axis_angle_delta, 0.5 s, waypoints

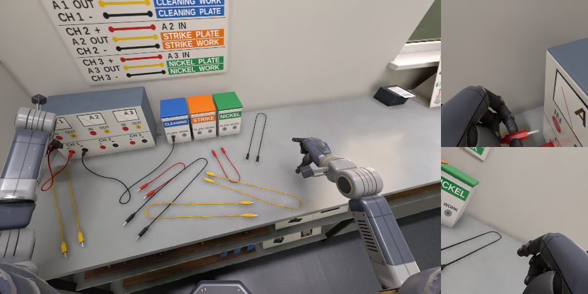R 536 -276 108, 47 15 -87, 88 0 48, 72, tips 15 -12 123, 16 105 124, 6 44 74, -10 40 66, -21 39 60. L 552 608 117, 45 9 -89, 26 -96 4, 1, tips 18 -34 106, 19 -55 108, 7 -45 62, -10 -43 56, -22 -42 51. Base. Head 0 46. Camera 114 1 583, 70 0 -72, 0 -100 0

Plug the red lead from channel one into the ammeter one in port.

right position: 0.0 0.0 0.0; rotation: 0.96 0.11 0.25 0.1; gripper: 7.1; thumb: 0.0 0.0 0.0; index: 0.0 0.0 0.0; middle: 0.0 0.0 0.1; ring: 0.0 0.0 0.1; little: 0.0 0.0 0.0
left position: 1.6 0.4 -0.1; rotation: 0.11 -0.10 0.99 1.1; gripper: 0.0; thumb: 0.0 -0.6 -0.3; index: 0.1 0.6 -0.3; middle: 0.0 0.1 0.1; ring: 0.0 0.0 0.0; little: 0.0 0.0 0.0
base: 0.0 0.0 0.0
head: 0.0 0.1
